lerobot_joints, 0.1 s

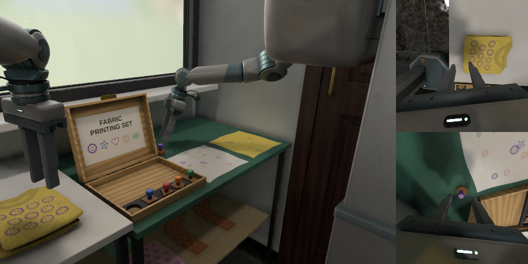R joints 48 21 -61 66 60 -65 -29, 705 -106 82, 14 31 -94, -89 45 1, 60. L joints 41 78 -68 122 68 -73 -28, 407 444 203, 0 0 -100, 96 27 0, 40. Torso joints 857. Base. Camera -194 602 502, 66 -67 -33, -70 -71 3
{"right_j1.pos": 47.9, "right_j2.pos": 21.1, "right_j3.pos": -61.3, "right_j4.pos": 66.0, "right_j5.pos": 60.3, "right_j6.pos": -65.4, "right_j7.pos": -28.7, "right_grip.pos": 47, "left_j1.pos": 41.1, "left_j2.pos": 77.8, "left_j3.pos": -67.8, "left_j4.pos": 122.3, "left_j5.pos": 67.6, "left_j6.pos": -73.4, "left_j7.pos": -28.5, "left_grip.pos": 31, "t1.pos": 857.4, "forward.pos": 0.0, "left.pos": 0.0, "turn_left.pos": 0.0}

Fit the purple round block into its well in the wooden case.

{"right_j1.pos": 47.7, "right_j2.pos": 20.9, "right_j3.pos": -61.4, "right_j4.pos": 65.7, "right_j5.pos": 59.8, "right_j6.pos": -64.9, "right_j7.pos": -28.7, "right_grip.pos": 47, "left_j1.pos": 41.1, "left_j2.pos": 77.8, "left_j3.pos": -67.8, "left_j4.pos": 122.2, "left_j5.pos": 67.6, "left_j6.pos": -73.4, "left_j7.pos": -28.5, "left_grip.pos": 31, "t1.pos": 857.5, "forward.pos": 0.0, "left.pos": -0.1, "turn_left.pos": 0.0}
